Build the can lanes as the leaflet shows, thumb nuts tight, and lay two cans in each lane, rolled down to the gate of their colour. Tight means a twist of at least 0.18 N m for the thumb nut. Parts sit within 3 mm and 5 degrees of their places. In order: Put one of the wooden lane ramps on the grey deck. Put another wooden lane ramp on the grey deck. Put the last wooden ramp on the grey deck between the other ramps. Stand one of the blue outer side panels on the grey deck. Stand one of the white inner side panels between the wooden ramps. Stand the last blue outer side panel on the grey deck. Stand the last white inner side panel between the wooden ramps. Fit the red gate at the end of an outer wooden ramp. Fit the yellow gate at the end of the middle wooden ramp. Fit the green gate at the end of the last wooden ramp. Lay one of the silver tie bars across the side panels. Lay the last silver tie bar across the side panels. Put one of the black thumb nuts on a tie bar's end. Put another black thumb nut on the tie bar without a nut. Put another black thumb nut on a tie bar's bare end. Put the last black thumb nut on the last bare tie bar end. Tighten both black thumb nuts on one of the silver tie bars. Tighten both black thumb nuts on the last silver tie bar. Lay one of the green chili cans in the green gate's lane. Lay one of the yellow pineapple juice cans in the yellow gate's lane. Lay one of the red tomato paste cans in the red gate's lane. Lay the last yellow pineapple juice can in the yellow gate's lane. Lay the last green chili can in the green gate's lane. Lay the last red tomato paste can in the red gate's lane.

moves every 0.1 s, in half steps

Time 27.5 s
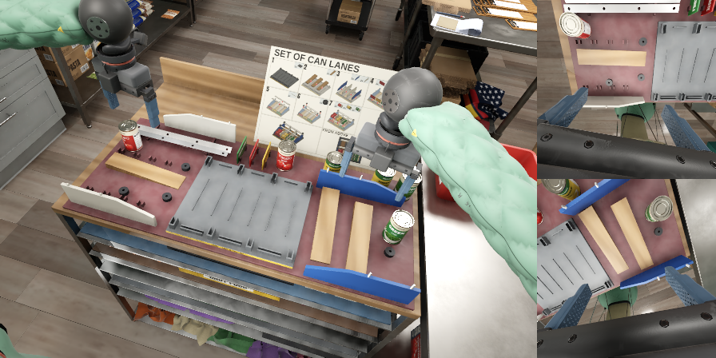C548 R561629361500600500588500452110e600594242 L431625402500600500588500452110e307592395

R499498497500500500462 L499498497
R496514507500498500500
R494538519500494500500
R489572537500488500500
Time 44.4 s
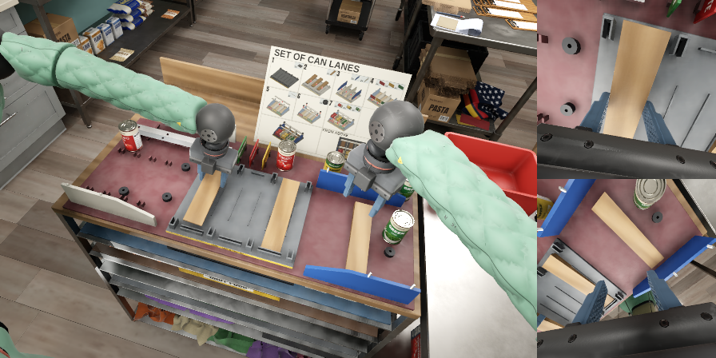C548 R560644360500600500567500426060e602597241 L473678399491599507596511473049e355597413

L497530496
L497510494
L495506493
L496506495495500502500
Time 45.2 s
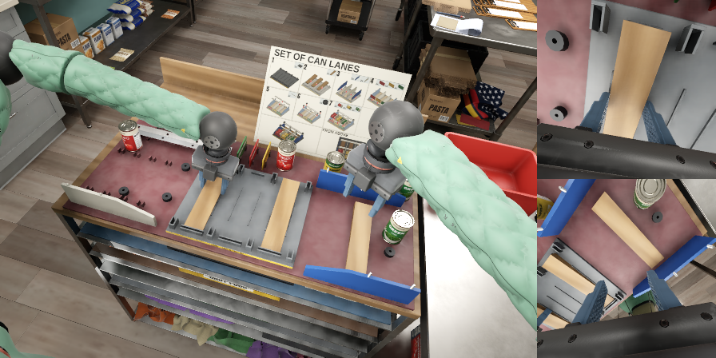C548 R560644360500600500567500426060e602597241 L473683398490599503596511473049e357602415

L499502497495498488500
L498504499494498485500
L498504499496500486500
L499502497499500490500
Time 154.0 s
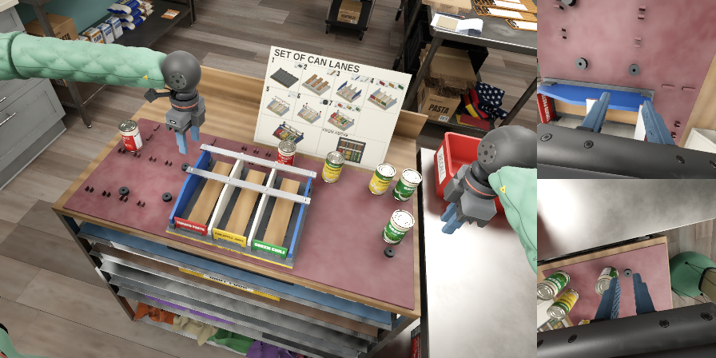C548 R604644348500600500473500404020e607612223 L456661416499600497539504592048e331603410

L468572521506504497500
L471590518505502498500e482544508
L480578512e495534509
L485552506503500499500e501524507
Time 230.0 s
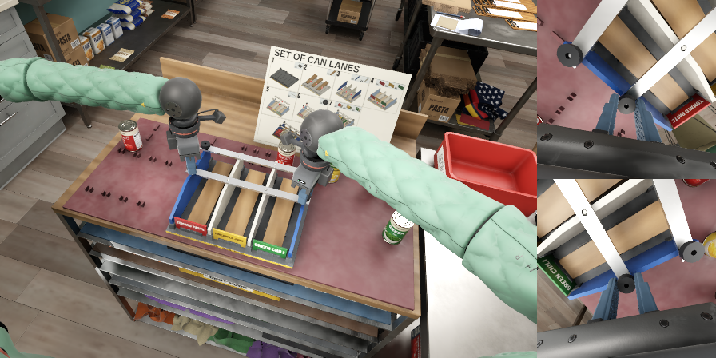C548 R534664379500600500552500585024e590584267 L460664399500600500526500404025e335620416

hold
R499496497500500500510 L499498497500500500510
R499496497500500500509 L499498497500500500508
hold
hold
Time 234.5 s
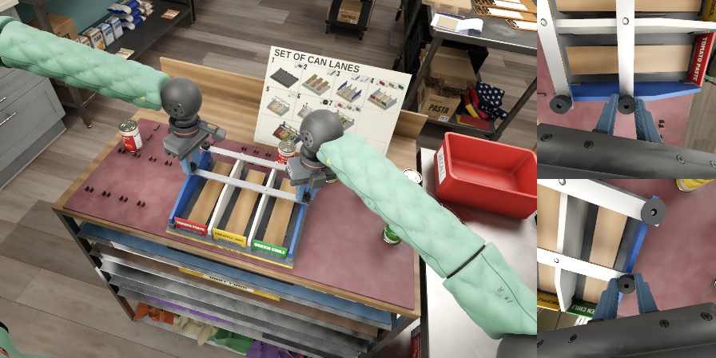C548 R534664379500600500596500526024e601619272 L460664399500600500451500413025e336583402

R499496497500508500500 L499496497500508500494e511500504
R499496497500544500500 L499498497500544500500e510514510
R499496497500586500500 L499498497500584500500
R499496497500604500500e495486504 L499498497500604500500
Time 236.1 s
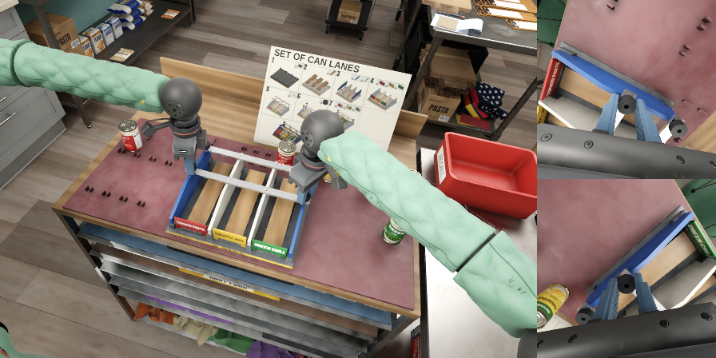C548 R534664378500600500423500437024e598605270 L460664399500600500510500600025e334604411

R498498499500610500500 L499498497500610500500
R499496497501608498500e491478509 L499498497500608500500e510530510
R499496497501608498500 L499498497498608499500
R498496499500610500500e489478508 L499498497498610499500e510526510
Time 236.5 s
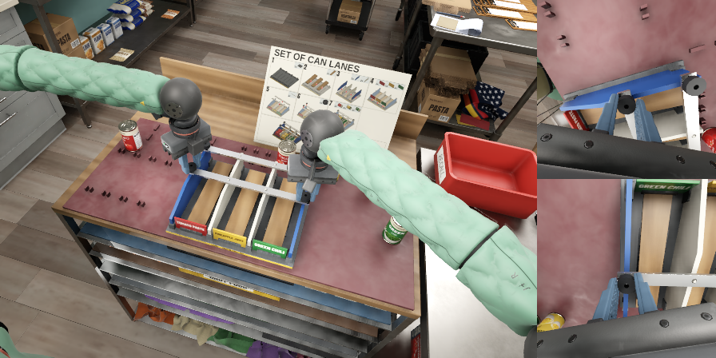C548 R534665378500600500401500511024e597600269 L460664399500600500578500562025e334609413

R498496499500610500500 L499496497500610500500
R499496497500608500500e488476509 L499498497500608500500e511524509
R499496497500612500500 L499498497500612500500
R499496497500608500500 L499498497500608500500e511524509
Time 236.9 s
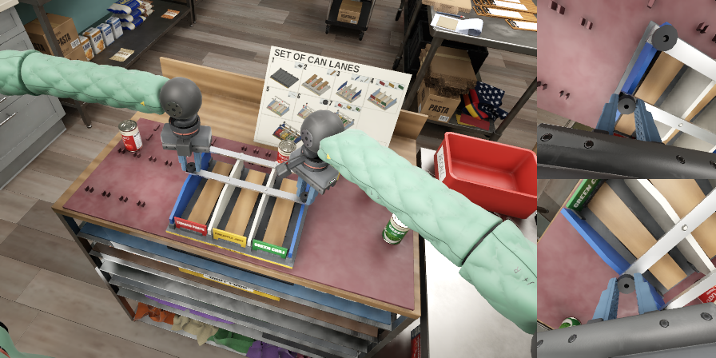C548 R534665379500600500440500580024e595594268 L460664399500600500599500486025e335614414

R499496497500608500500 L499498497500608500500
R499496497500610500500e483470511 L499498497500610500500
R499496497498610499500 L499496497500610500500
R499496497498612499500 L499498497500612500500e510522508
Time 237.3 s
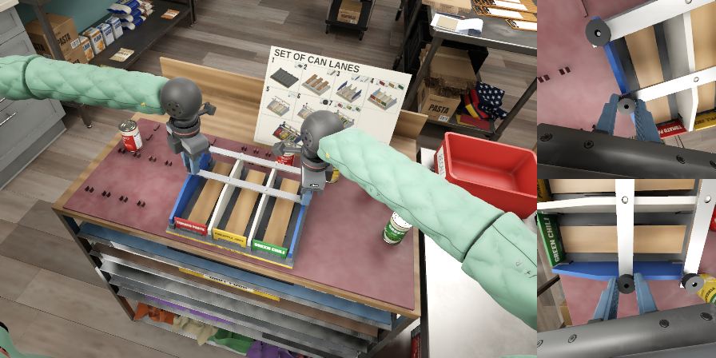C548 R534665379500600500515500599024e592588268 L460664399500600500559500419025e335618415

R499496497500602500500 L499498497500602500500
R499496497500566500500 L499498497500566500500
L499496497500524500500
R499496497500504500500
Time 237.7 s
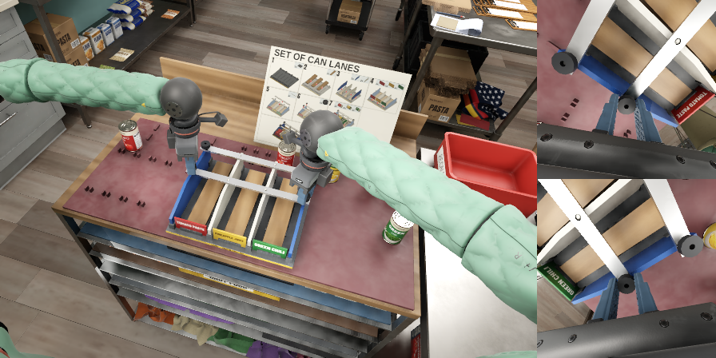C548 R534665379500600500560500580024e590584267 L460665399500600500514500401025e336620416

hold
hold
R499496497500500500510 L499496497500498500510
L499496497500500500508
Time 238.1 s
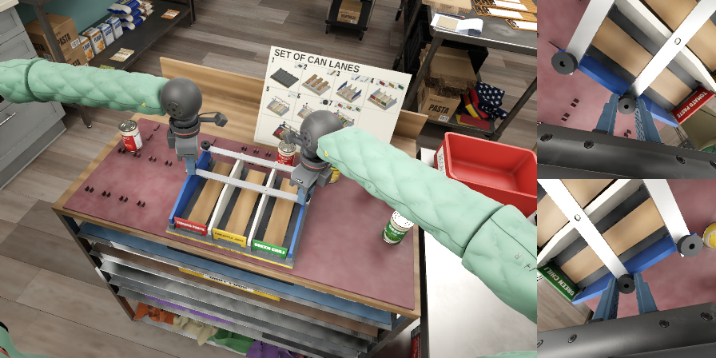C548 R534665379500600500560500580027e590584267 L460664399500600500515500401033e336620416

L499496497500500500500
L499498497
R500498500500492500500 L499498497500492500500
R500498500500454500500 L501498498500456500500e509494500
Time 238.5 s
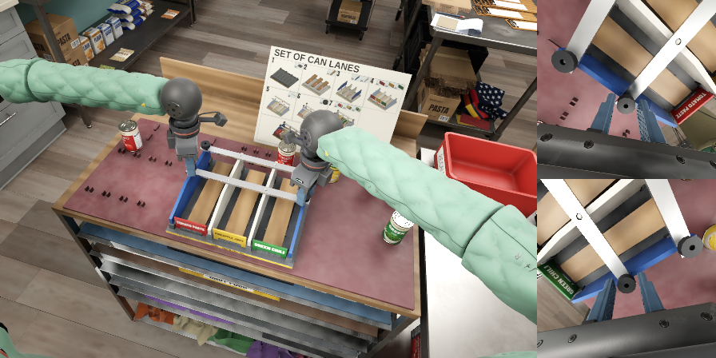C548 R534664379500600500559500581034e590584267 L460664399500600500516500401033e336620416

R499498497500414500500 L500498500500416500500
R500498496500394500500e513536514 L499498497500394500500e504486497
R499498497500392500500 L499496497500390500500
R498498499500392500500 L499494497500390500500e506480497
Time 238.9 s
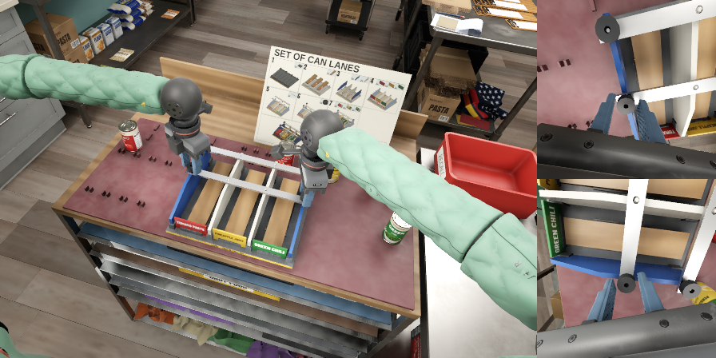C548 R534665378500600500484500599034e593590268 L460664399500600500581500442033e335617415

R498498499500390500500 L498498499500390500500
R499498497500388500500e511534513 L498496499500388500500
R499498497502390501500 L499498497500390500500
R499498497502390501500e509532512 L499496497500390500500e506482497
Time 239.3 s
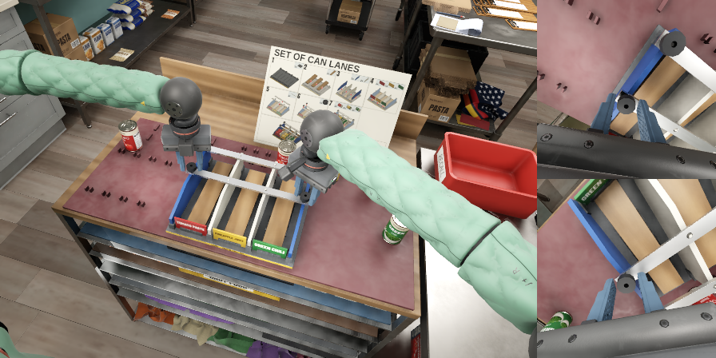C548 R534665378500600500417500556034e595596269 L460664399500600500598500519033e335613414

R499496497500390500500 L499498497500390500500
R498496499500392500500 L499496497500392500500e506482497
R498498499500392500500 L499498497500392500500
R498498499500392500500e505528512 L498496499500392500500e506482497
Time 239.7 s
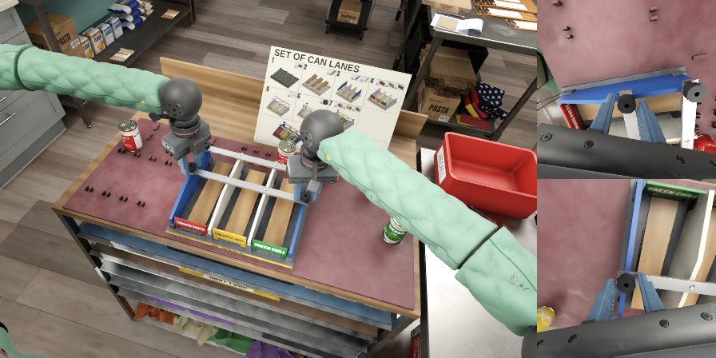C548 R534665379500600500402500480034e597602269 L460665399500600499555500583033e335608412

R499498497500388500500 L498498499502388501500
R499498497500388500500e505528512 L499496497502388501500e509478496
R499498497502390501500 L499496497500390500500
R499496497502392501500e505526512 L499496497500392500500e507478495
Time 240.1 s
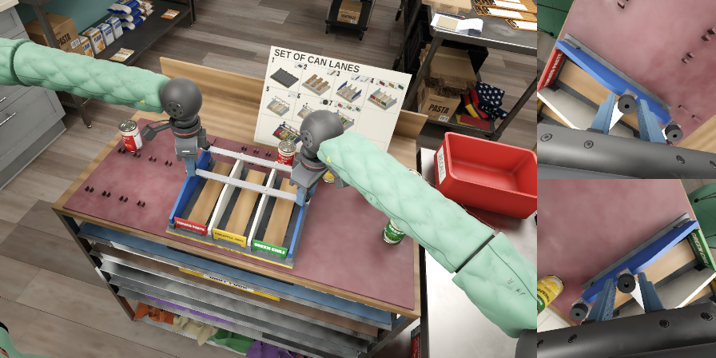C548 R534665378500600500447500416034e599607270 L460664399500600500478500598033e334603411

R499498497500390500500 L498498499500390500500
R498496499500390500500e503524515 L499496497500388500500e510476494
R498498499500390500500 L498498499500390500500
R499496497500390500500e502524513 L499496497502390501500e511476492
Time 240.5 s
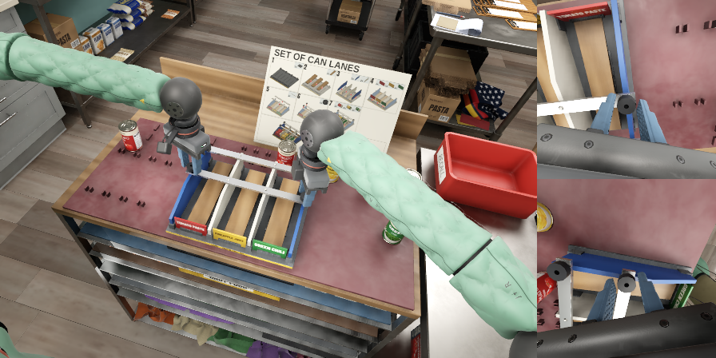C548 R534664378500600500524500403034e600611271 L460665399500600500414500551033e334597409

R499498497500390500500 L499498497502392501500
R498498499500390500500e501522514 L499496497500390500500e512472491
R498498499500390500500 L500496500500390500500
R498498499500392500500e502522513 L498496499500392500500
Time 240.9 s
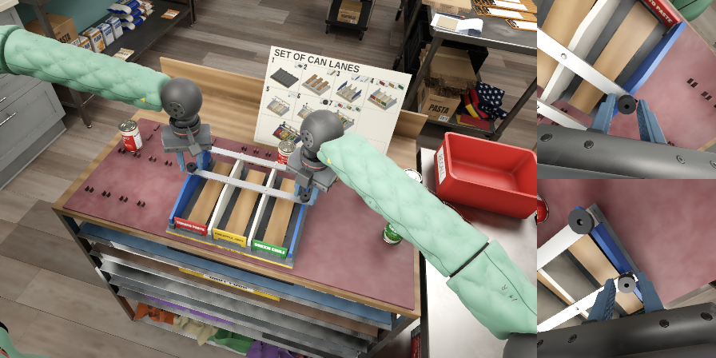C548 R534665378500600500581500442034e600615272 L460664399500600500401500484033e335590406

R499498497500390500500 L499498497500390500500
R499496497500390500500e500520512 L499498497500390500500e516470488
R499498497500398500500 L499496497502396501500
R498496499501436498500 L498496499502434501500
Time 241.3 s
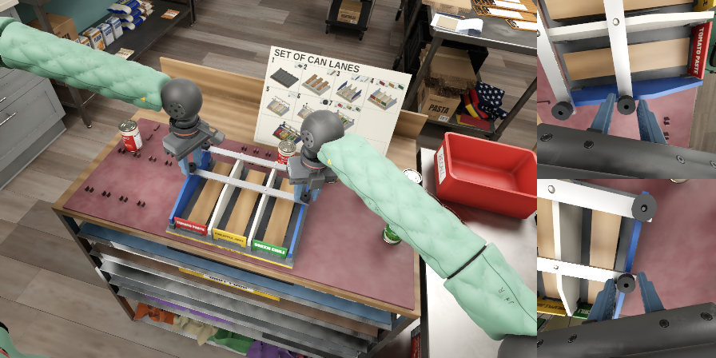C548 R534665378500600500599500515034e601619272 L460665399500600500442500419033e336583403

R498498499500474500500 L498496499
hold
R498496499500500500486 L498498499500500500487
hold
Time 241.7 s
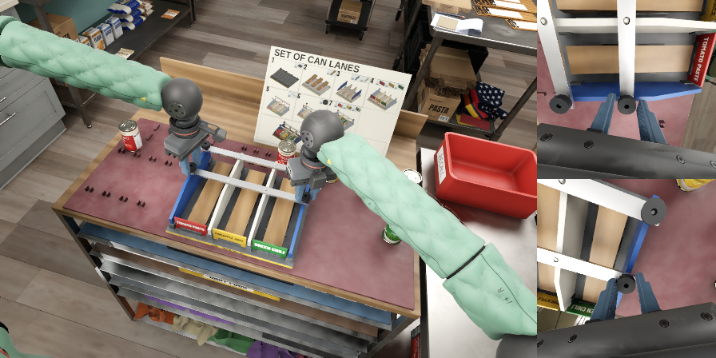C548 R534665379500600500596500527024e601620272 L460665399499600500451500413033e337582402

hold
hold
L499496497
R499496497500500500495
R499496497500508500500 L499496497500508500494
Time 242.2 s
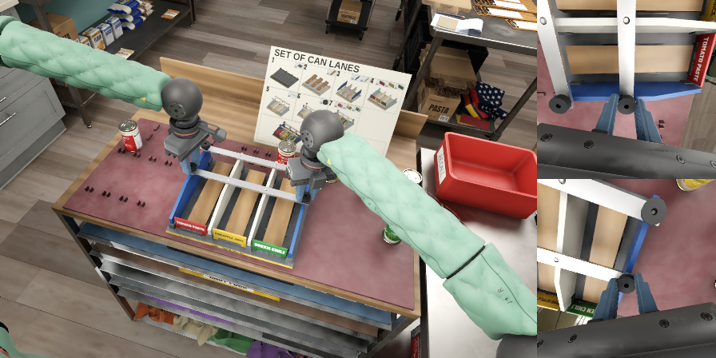C548 R534665379500600500596500526024e601620272 L460665399499600500451500413025e337582402

R499496497500544500500e496494507 L499496497500546500500
R498496499500586500500 L499496497498586499500
R498496499500606500500 L499498497498604499500e503538523
R498496499500610500500 L499498497498610499500
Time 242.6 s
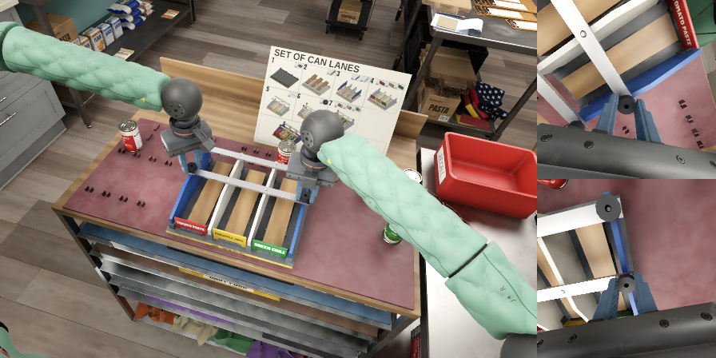C548 R534664379500600500594500466024e601617272 L460665399500600500410500457025e336587405

R499498497500608500500e494486506 L499496497500608500500
R499498497500608500500 L499496497500610500500e506538517
R499498497500610500500 L499496497500610500500
R499498497501608498500 L499498497500608500500e505534516
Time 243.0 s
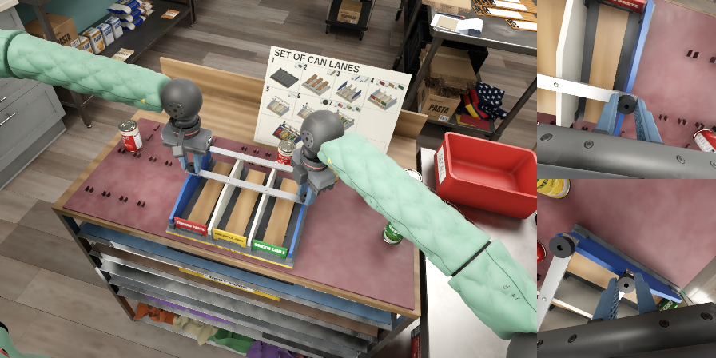C548 R534665379500600500541500409024e600613271 L460665399500600500406500535025e335594407

R499496497501610498500 L499498497498610499500
R499496497500610500500e493482508 L499496497500610500500e506532515
R499498497500608500500 L499496497500608500500
R499498497500610500500e492482510 L499498497500610500500e508530514
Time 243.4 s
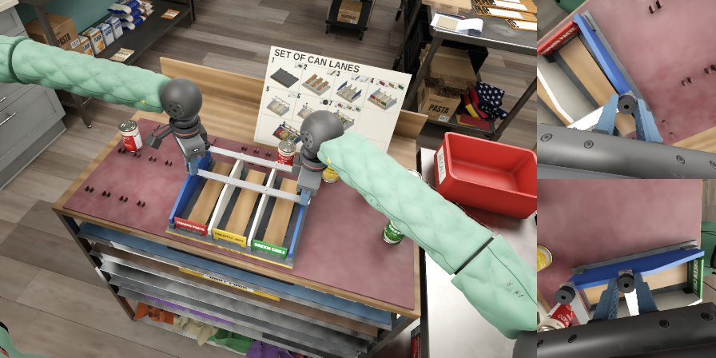C548 R534665379500600500463500407024e599609270 L460665399500600500460500592025e335600410

R499496497500610500500 L499498497498610499500
R499496497500610500500e491482509 L499496497500610500500e509530512
R499496497500610500500 L499496497500610500500
R499496497500610500500e491480509 L499496497500610500500e508528511
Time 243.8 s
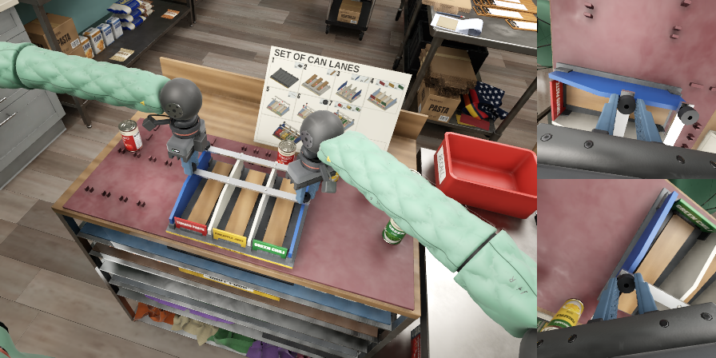C548 R534665379500600500407500462024e598605269 L460665399500600500538500592025e334606412

R499496497500610500500 L499496497500610500500
R499498497500610500500 L499496497500608500500e509524509
R499496497500610500500e490482510 L499498497500610500500
R499496497500610500500 L499496497500610500500
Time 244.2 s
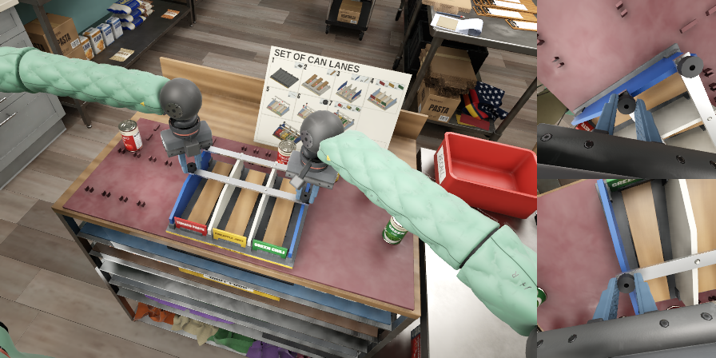C548 R534665379500600500405500531024e597600269 L460665399500600500589500546025e335610413

R498496499500608500500e487476511 L499496497500610500500
R498496499500608500500 L499496497500608500500
R497498496500608500500e487476511 L499498497500608500500e512524507
R497498496500612500500 L499496497500610500500
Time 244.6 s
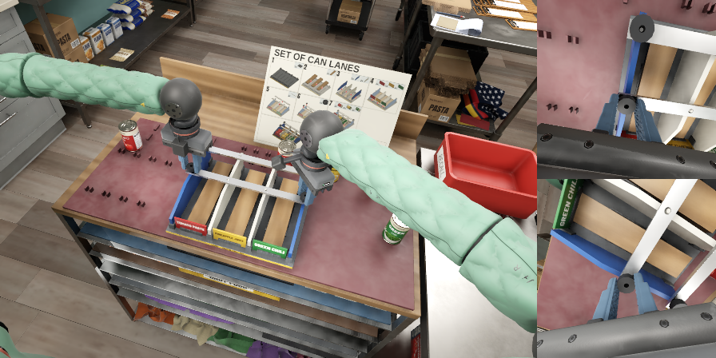C548 R534665379500600500465500594024e594593268 L460665399500600500591500459025e335615414

R499498497500608500500e485476510 L499496497500608500500e511522509
R498496499500612500500 L499496497500612500500
R498496499500610500500e483472511 L499496497500612500500e512524507
R498498499500602500500 L499498497500604500500
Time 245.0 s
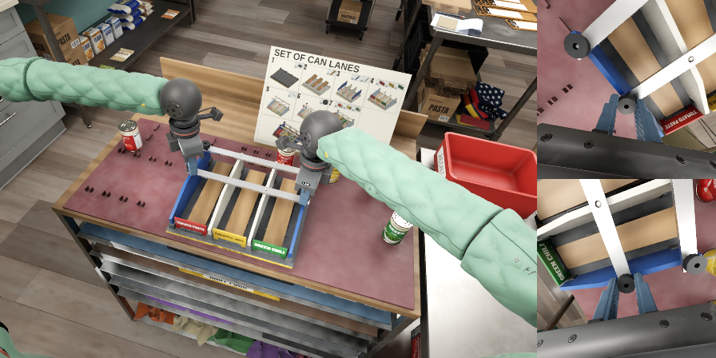C548 R534665378500600500542500591024e591587268 L460665399500600500534500406025e335619415

R498496499500564500500 L499496497500564500500
hold
hold
hold
R499496497500500500510 L499496497500500500510
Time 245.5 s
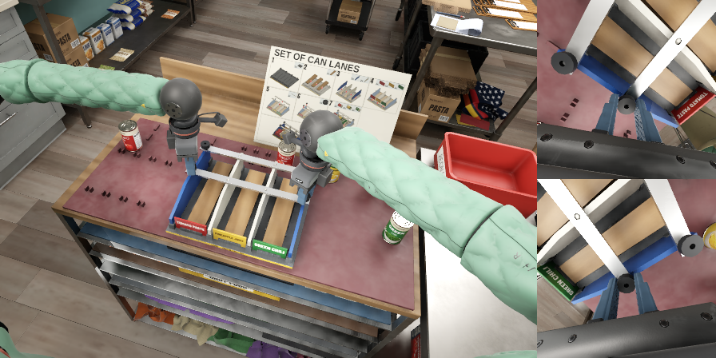C548 R534665379500600500560500580024e590584268 L460665399500600500515500401025e335621416

L499496497500500500508
hold
hold
R499498497500476500500 L501498498500476500500
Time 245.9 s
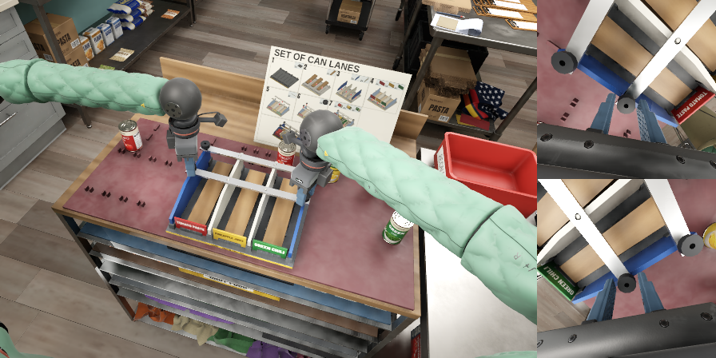C548 R534665379500600500558500581034e590584268 L460665399500600500517500401033e336621416

R499498497500434500500 L501498498500434500500e507490499
R499500497500402500500e513534514 L501498498500402500500
R499498497502392501500 L499496497500392500500
R499498497500390500500 L497496496500390500500e505486498
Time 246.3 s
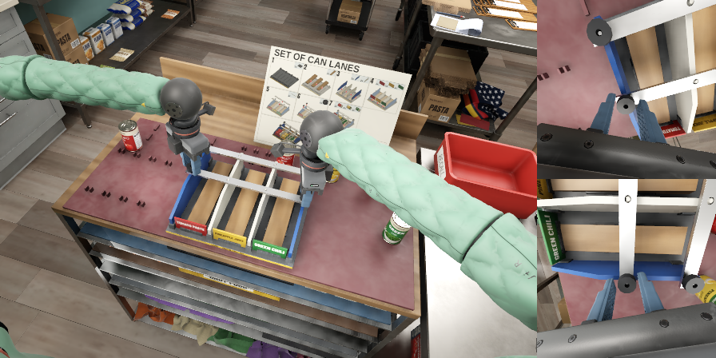C548 R534665378500600500493500600034e593590268 L460665399500600500576500435033e335617415

R498498499500390500500 L499498497500390500500
R498496499500390500500e510534515 L498498499500390500500e506484497
R501498498500392500500 L498498499500392500500
R499498497500390500500e508532514 L499496497500390500500e505482496
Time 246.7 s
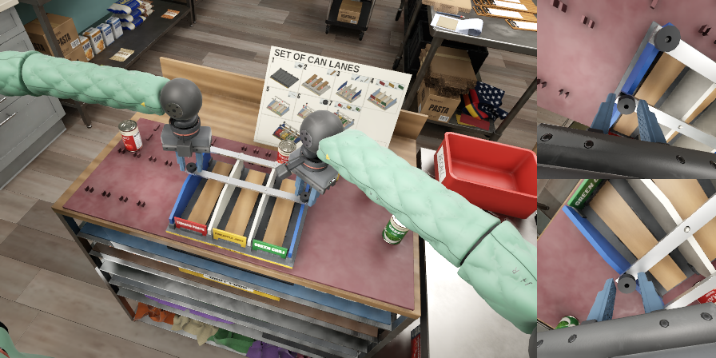C548 R534665378500600500423500564034e595596269 L460665399500600500600500509033e335613414

R499496497500390500500 L499496497500390500500
R498496499500390500500e508530514 L499496497500390500500e506482497
R498498499500390500500 L498498499500390500500
R498498499500388500500e507530513 L498496499500388500500e506480497
